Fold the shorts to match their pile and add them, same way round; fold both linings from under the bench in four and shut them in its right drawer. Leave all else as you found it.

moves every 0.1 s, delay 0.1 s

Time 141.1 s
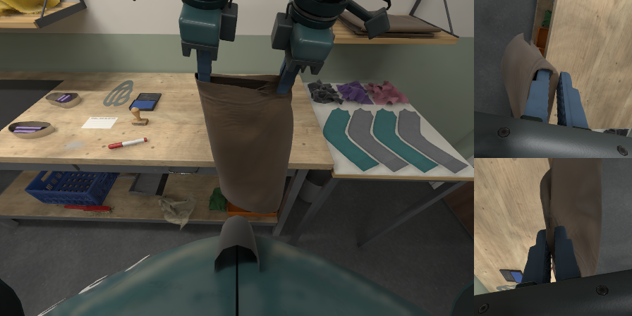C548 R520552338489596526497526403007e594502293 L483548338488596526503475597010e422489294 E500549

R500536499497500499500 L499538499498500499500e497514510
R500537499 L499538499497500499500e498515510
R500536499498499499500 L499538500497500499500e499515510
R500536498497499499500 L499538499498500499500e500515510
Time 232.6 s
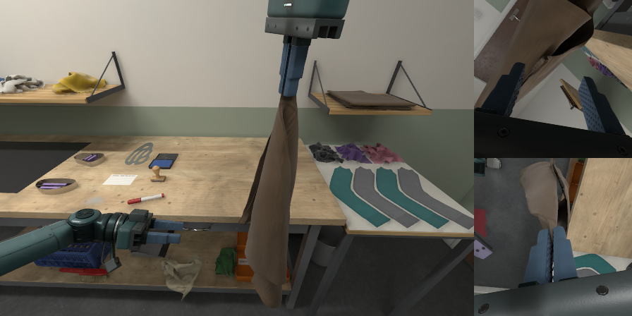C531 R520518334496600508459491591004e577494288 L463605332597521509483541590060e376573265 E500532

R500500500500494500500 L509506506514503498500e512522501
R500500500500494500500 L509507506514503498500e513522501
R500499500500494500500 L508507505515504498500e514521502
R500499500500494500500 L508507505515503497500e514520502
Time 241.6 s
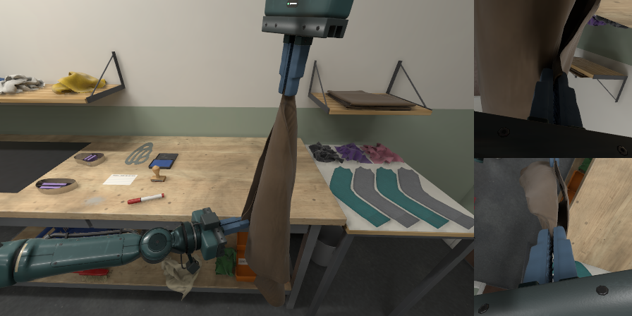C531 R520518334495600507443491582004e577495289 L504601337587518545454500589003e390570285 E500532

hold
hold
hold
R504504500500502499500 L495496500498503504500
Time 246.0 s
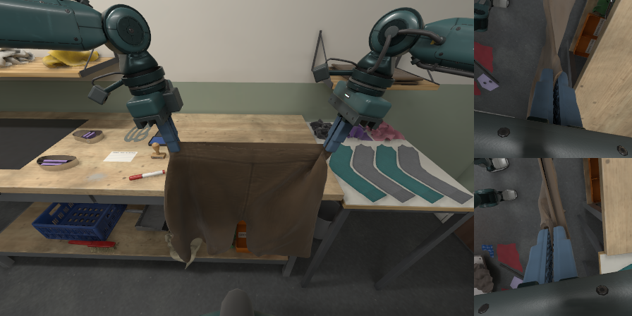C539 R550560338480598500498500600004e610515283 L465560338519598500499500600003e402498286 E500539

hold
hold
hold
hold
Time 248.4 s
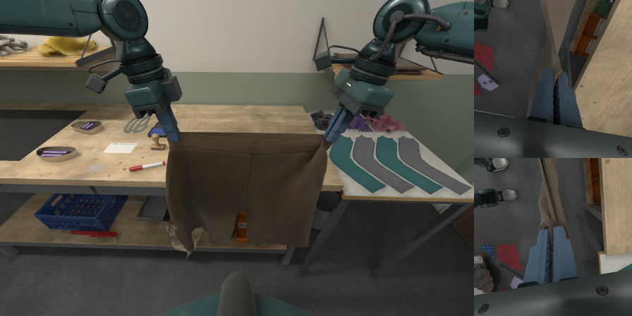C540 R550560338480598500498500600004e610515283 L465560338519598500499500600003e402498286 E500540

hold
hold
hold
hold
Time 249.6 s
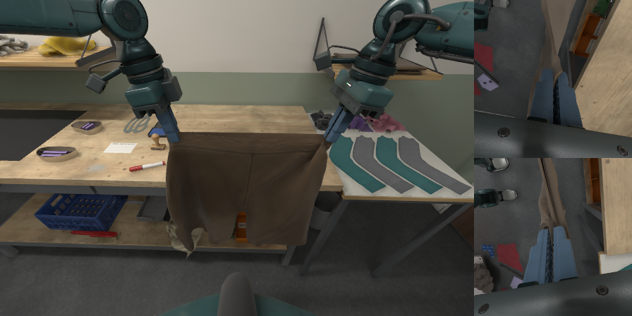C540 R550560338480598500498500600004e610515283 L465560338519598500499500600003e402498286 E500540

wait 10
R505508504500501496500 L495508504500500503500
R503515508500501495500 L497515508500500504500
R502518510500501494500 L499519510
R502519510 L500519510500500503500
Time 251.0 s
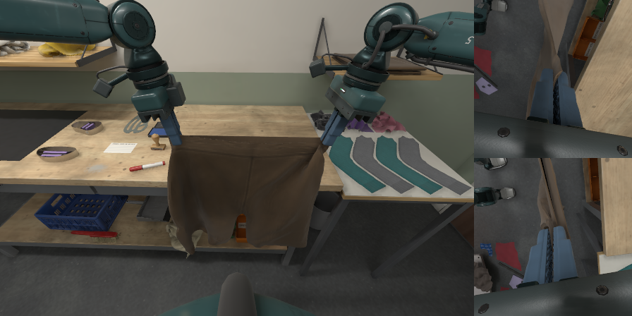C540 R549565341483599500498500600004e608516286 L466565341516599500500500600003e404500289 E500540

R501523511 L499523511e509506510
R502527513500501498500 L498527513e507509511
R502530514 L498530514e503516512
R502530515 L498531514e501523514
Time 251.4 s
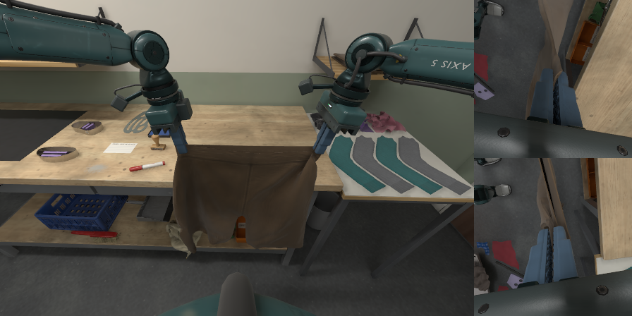C540 R549576346485599499499500600004e605520290 L466576346514599500500500600003e407504294 E500540

R502530514 L498531514e502524514
R502529514 L498530514e504520512
R503530514 L499530514e507517511
R503530514 L498531514
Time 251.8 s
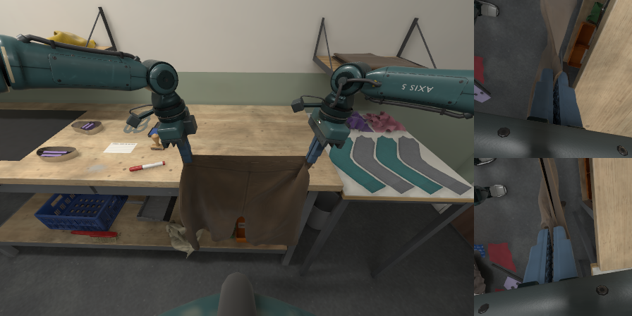C540 R549589352485599499499501600004e602525294 L466588352514599500500500600003e409513300 E500540

R502530514 L498531514
R502530514 L498530514
R502530514 L498530514
R502530515 L498531514e510519509
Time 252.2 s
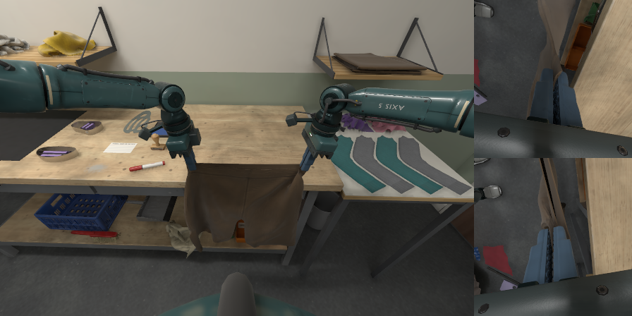C540 R549602358485599499499501600004e598532298 L466601358514599500499500600003e413522304 E500540

R502530515 L498531514e511518508
R502529514 L498530514
R502524515 L498525515
R502520517 L498521517
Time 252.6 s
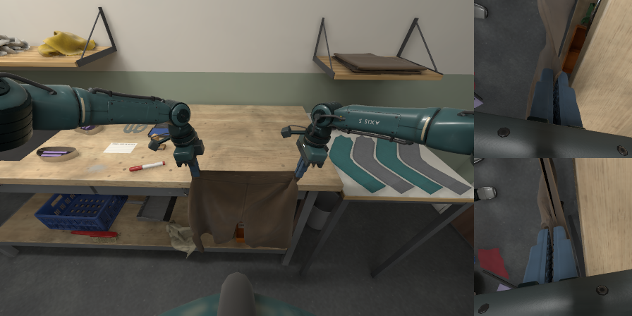C540 R549614364485599499499501600004e592539302 L466614364514599500499500600003e418530308 E500540

R501518518501500499500 L498519517
R501517518 L498518517
R502513519 L499514519
R502510521 L499510520
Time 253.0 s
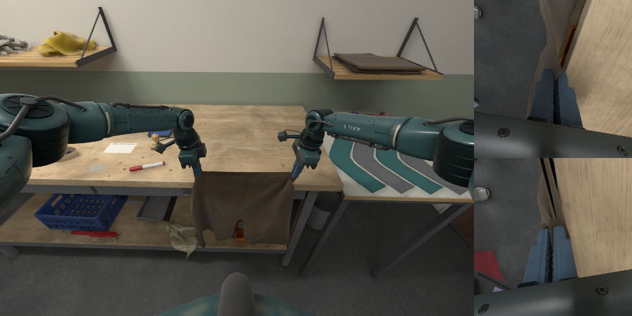C540 R549621372485599499499500600004e584545306 L466621372514599500499500600003e425539310 E500540

R501507521 L498508521
R501506519 L498507519
R501504512 L498505511
hold
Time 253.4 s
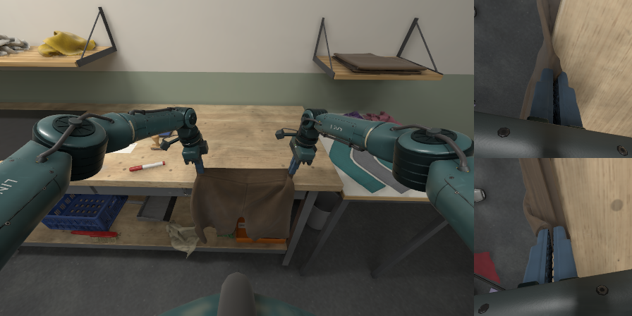C540 R549624379485599499499500600004e573551309 L465623379513599500499500600003e435547311 E500540

hold
L499501501
hold
hold
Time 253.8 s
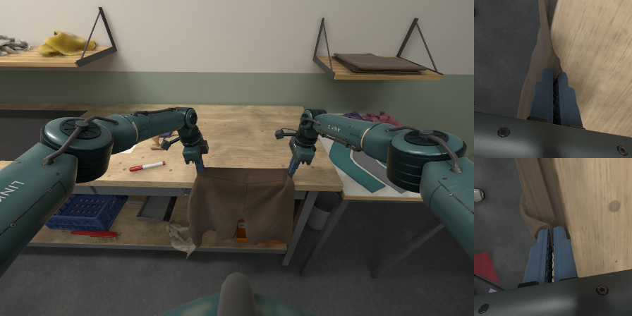C540 R549624380485599500499500600004e573551309 L465624379513599500499500600003e435547311 E500540

R501499501500500499500 L498500500
hold
hold
hold
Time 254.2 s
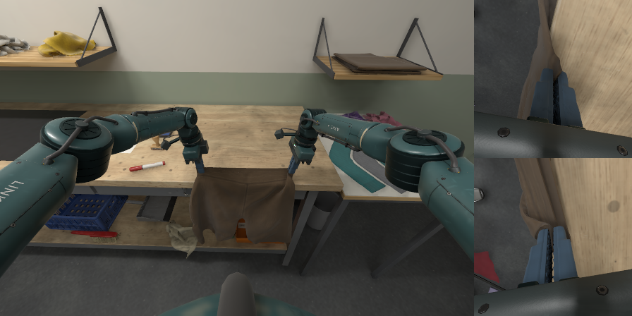C540 R549624380486599500499500600004e572551309 L465623379513599500499500600003e435547311 E500540

B505500500
B515500501
B529500501
B542500501
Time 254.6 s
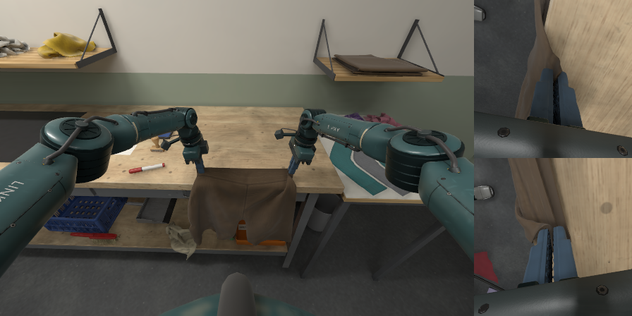C540 R549624380486599500499500600004e572551310 L465623380513599501499499600003e435547312 E500540

B553500502
B558500502
B560500502
B557500502
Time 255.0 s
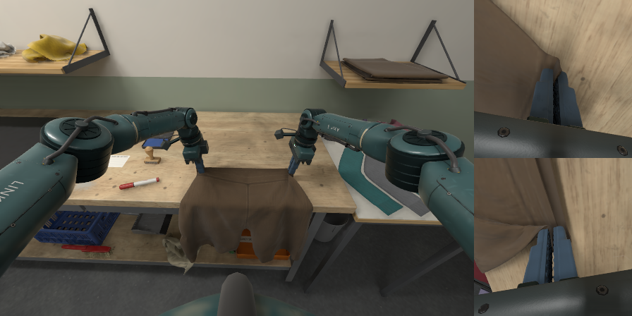C540 R549624380486599499499501600004e572551306 L465623379513599500499500600003e435547308 E500540

B551500502
B541500502
B529500501
B515500500
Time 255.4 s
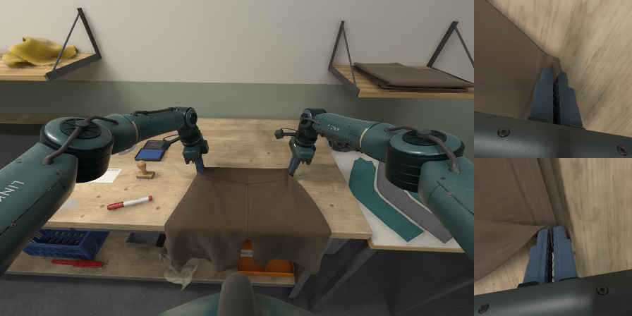C540 R549624379486599499499501600004e572551309 L465624379513599500499500600003e435547311 E500540

R502498499
hold
hold
hold
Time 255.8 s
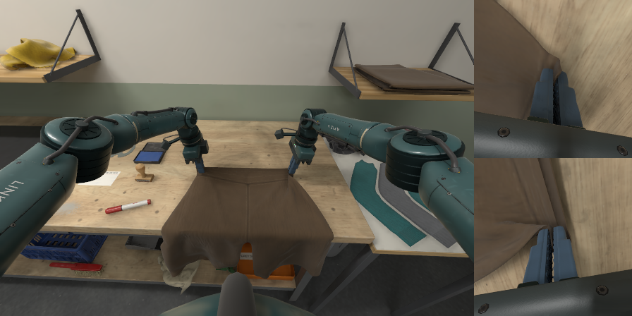C540 R549624380486599500499500600004e572551310 L466623380513599500499500600003e435547312 E500540

hold
hold
hold
hold
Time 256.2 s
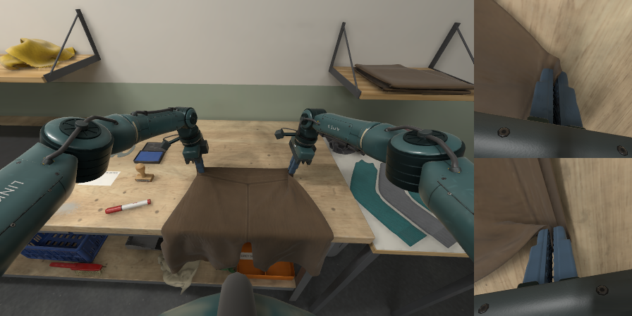C540 R549624380486599500499500600004e572551309 L465623379513599500499500600003e435547312 E500540

R500500500500500500500 L500500500
L500500500
hold
hold
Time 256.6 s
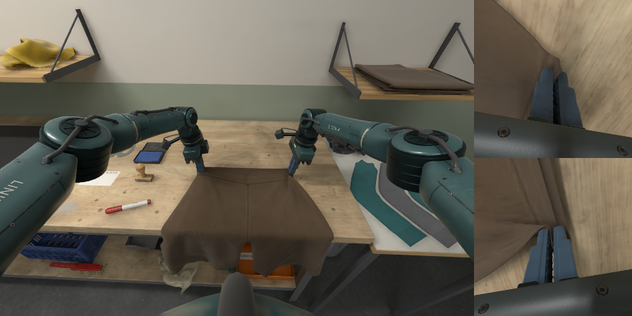C540 R549624380485599500499500600004e573551309 L466623379513599500499500600003e435547312 E500540

hold
hold
hold
B501500500
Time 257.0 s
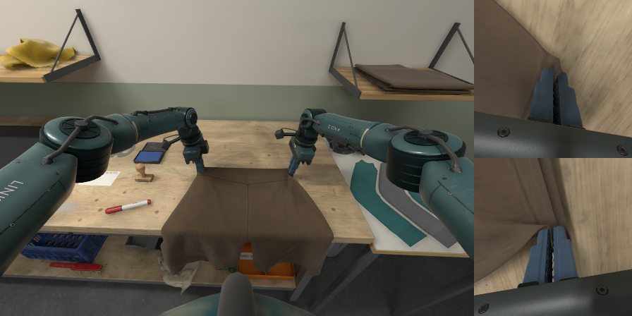C540 R549624380485599499499500600004e573551309 L466623379513599500499500600003e435547312 E500540

B510500500
B524500500
B540499499
B550499499
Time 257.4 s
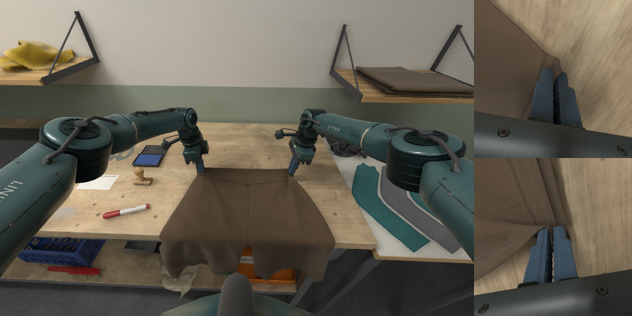C540 R549624380485599500499500600004e573551310 L466623380513599501499499600003e435547312 E500540

B555499499
B554500499
B547500499
B534500500
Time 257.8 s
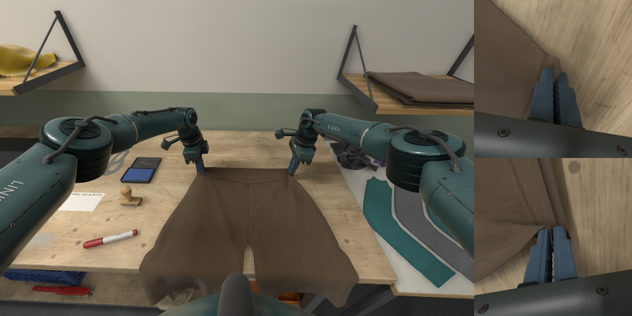C540 R549624379485599499499501600004e573551309 L466624379513599500499500600003e435547311 E500540

R501498499 B518499500
hold
hold
hold
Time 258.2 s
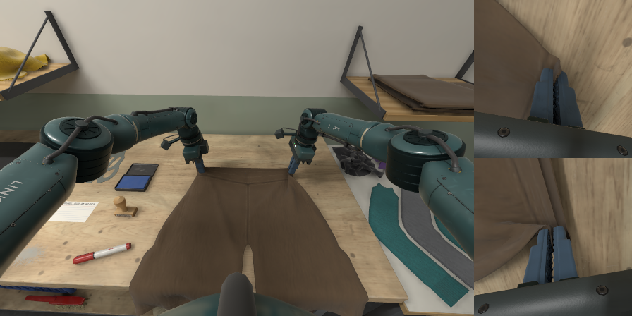C540 R549624380485599499499500600004e572551310 L466623379513599500499500600003e435547312 E500540

hold
hold
hold
hold
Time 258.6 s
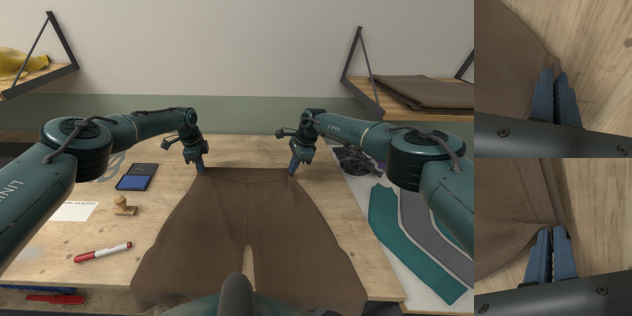C540 R549624380485599500499500600004e572551309 L466623379513599500499500600003e435547311 E500540

R500499500
R500500502501500500500 L500501502501500500500
R499503506505500500500 L499504506505500500500
R499506511508500500500 L498507511508500500500
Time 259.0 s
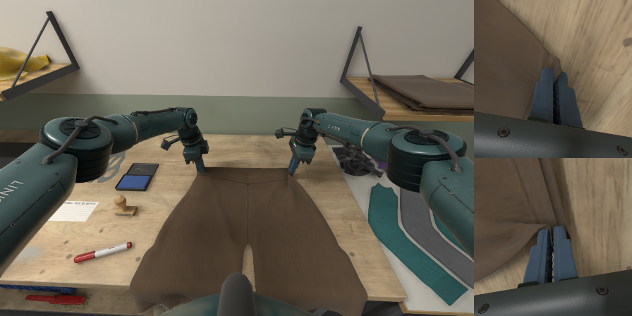C540 R549624381485599503499497600004e573551309 L466624380513599503499497600003e434547311 E500540

R499507513510500500500 L497508514510500500500
R498507514510500500500 L497508515510501500500
R498507514510501499500 L497508514510501500500
R498506513510501499500 L497507513510500500500
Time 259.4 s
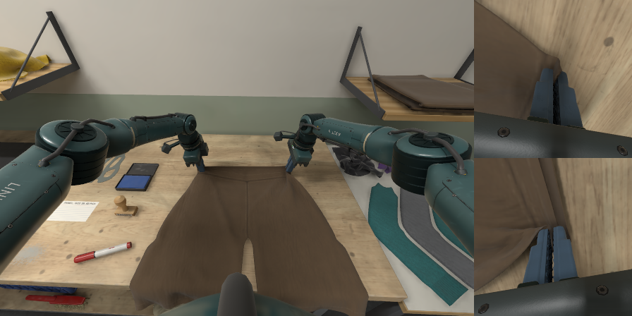C540 R548627387486598517499483599004e575552309 L464628386514598517500483598003e432548311 E500540

R500503508506500500500 L498504508
L499501503502500500500
hold
hold
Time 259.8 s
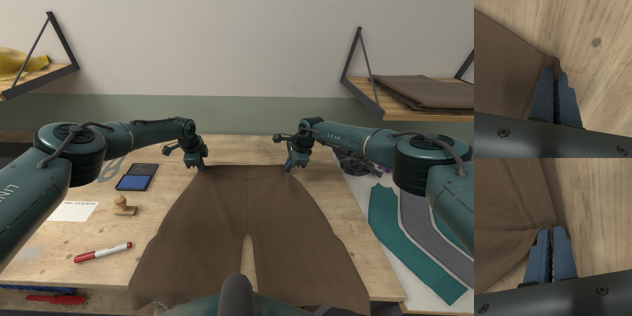C540 R548628389486597522499478598004e575552308 L464629388514597522500478597003e431549311 E500540

hold
hold
hold
hold
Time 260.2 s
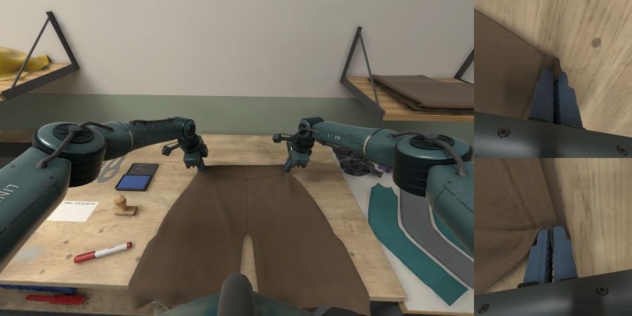C540 R548628389485597522499478598004e576552308 L464629388514597522500478597003e431549311 E500540

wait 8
R500501500500500500524
hold
hold
hold
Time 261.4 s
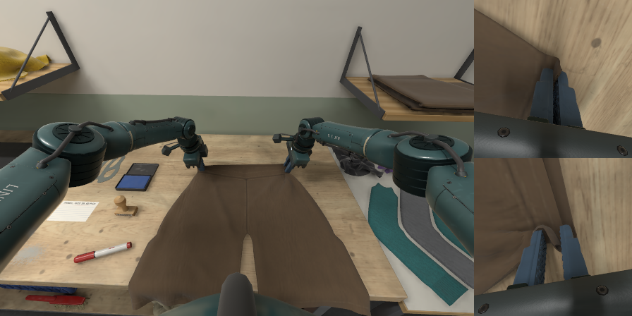C540 R548628389485596522499478598026e576552308 L464629388514597522500478597003e431549311 E500540

hold
hold
R500500502501500499500
R502501506503501499500
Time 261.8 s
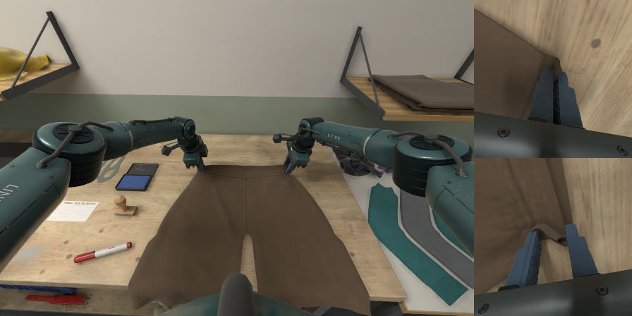C540 R548628389486596522499477597028e575552308 L464629388513597522500478597003e431549311 E500540

R503502508504501499500
R503503508504500499500
R502503509504500498500
R502503509504501498500
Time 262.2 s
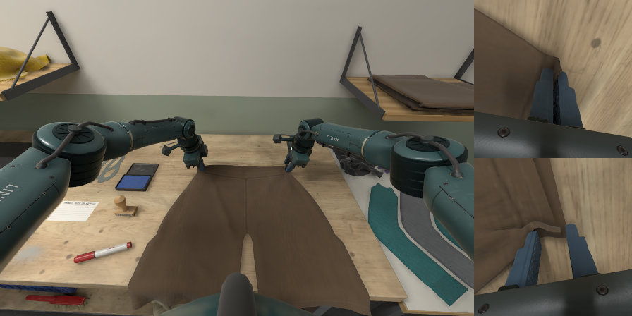C540 R549629393488595528500472596028e574553308 L464629388514597522500478597003e431549311 E500540

R503502509504501499500
R505501509503500499500
R504500509503500498500
R503500509503501498500
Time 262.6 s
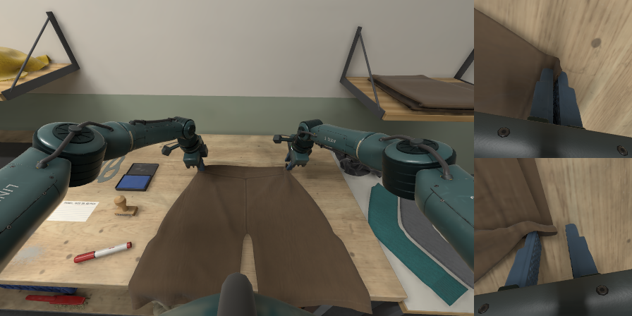C540 R551630396491594533499467594028e571555309 L464629388513597522500478597003e431549311 E500540

R504500510503501499500
R505501510503500499500
R504498508503500499500
R502491504
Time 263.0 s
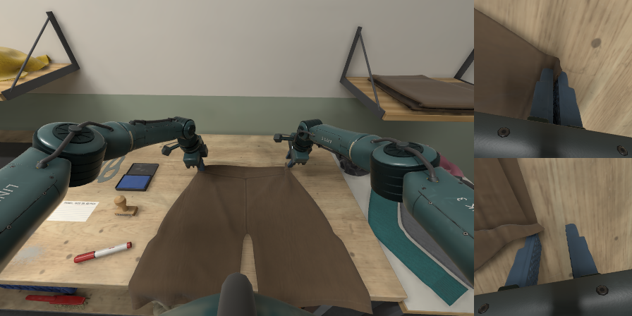C540 R553630400492593537500463593028e568557309 L464629388514597522500478597003e431549311 E500540

R502484502
R502483501
R502483502
R502483501
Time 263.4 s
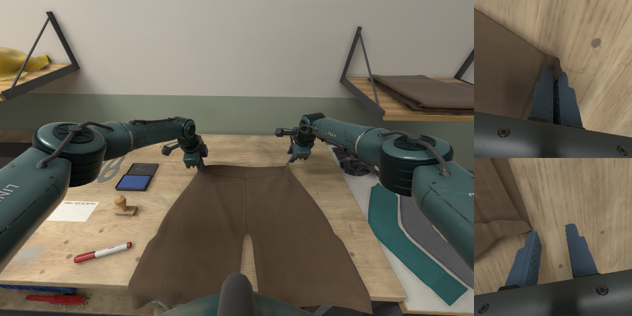C540 R553623401492592537500462593028e571552309 L464629388514597522500478597003e431549311 E500540

R501486501
hold
R500499500
hold
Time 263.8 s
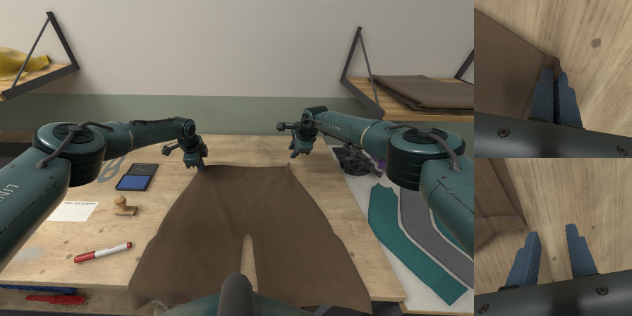C540 R554619401492592537500463593028e572550309 L464629388514597522500478597003e431549311 E500540

hold
R493502494497500500486
R485505489494500501500
R481506487492500501500
R483506486492500501500
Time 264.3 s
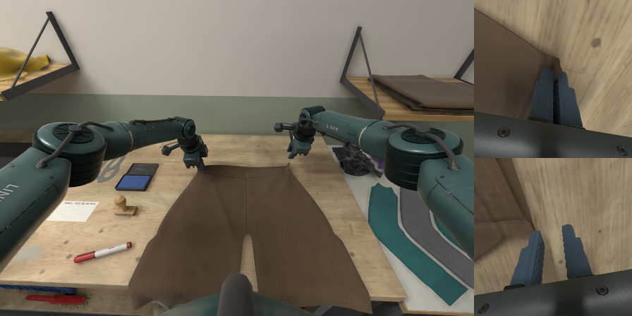C540 R550620398492594532500468595014e569550310 L464629388514597522500478597003e431549311 E500540

R482506486492499501500
R484506487493499501500
R489509491495500501500
R495512495
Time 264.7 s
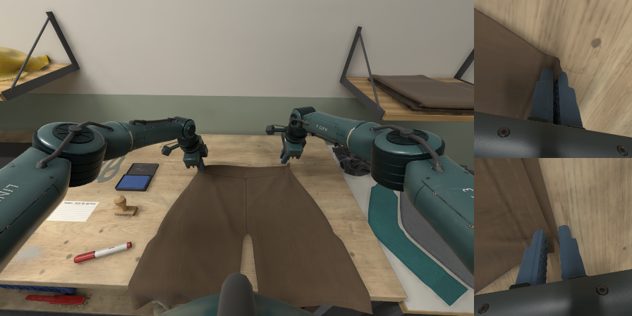C540 R543623393490597522499478598014e565552310 L464629388514597522500478597003e431549311 E500540

R497514498
R498513498
R498513498
R499512499
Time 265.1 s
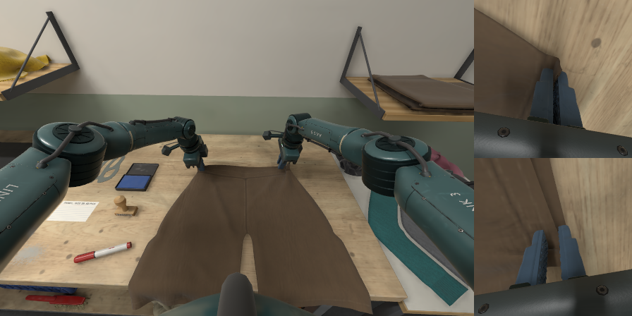C540 R541629391490597520500480598014e563555310 L464629388514597522500478597003e431549311 E500540

R504508499
R510503499
R514500500
R513500501
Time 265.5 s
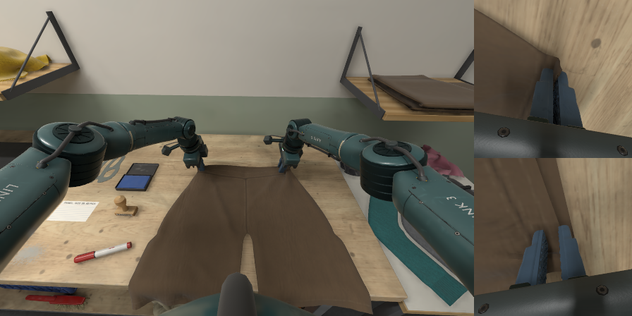C540 R544632391490597520500479598014e565556310 L464629388514597522500478597003e431549311 E500540

R513500501
R513500500
R514500500
R514500500
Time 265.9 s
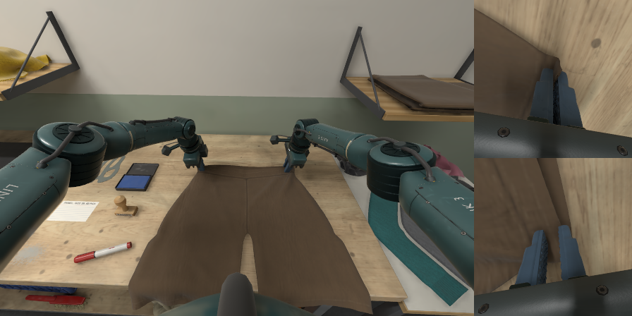C540 R550632391490597520500479598014e568557309 L464629388514597522500478597003e431549311 E500540

R514500500
R514500500
R514501500
R512499500
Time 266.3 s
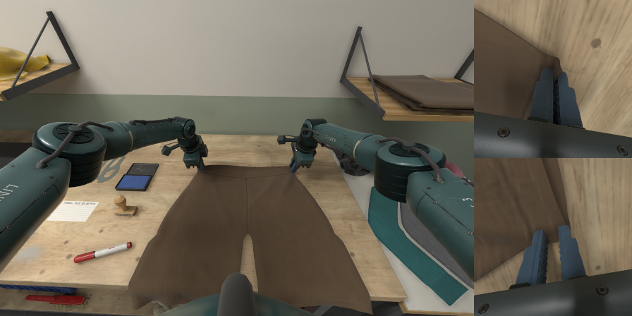C540 R556632391490597520500479598014e570557309 L464629388514597522500478597003e431549311 E500540

R509493499
R506486497
R505483496
R505482496
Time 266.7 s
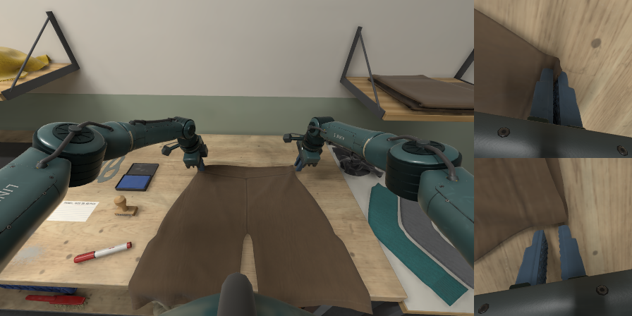C540 R559628390490597521500479598014e577553308 L464629388514597522500478597003e431549311 E500540

R505482496
R504484497
R503490498
hold
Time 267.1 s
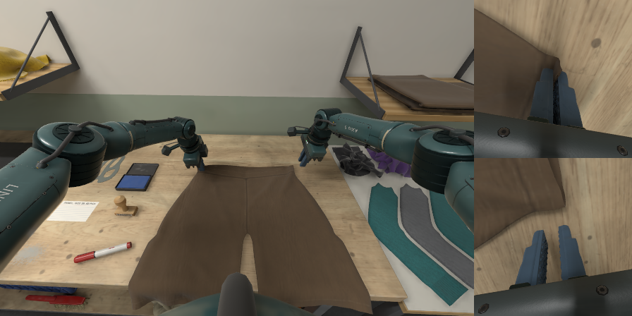C540 R561620389490597521500479598014e582548307 L464629388514597522500478597003e431549311 E500540

hold
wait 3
R499501500
hold
hold
